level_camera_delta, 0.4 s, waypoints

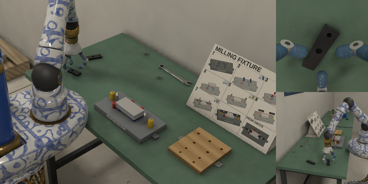R -275 1171 1760, -1 100 0, 57 1 82, 48, tips 0 -32 132, 27 16 133, -27 16 133. Base. Camera 1196, 2 60 80, 100 -4 0

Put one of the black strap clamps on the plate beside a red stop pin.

R501526500500500500499t500500500i500500500m500500500
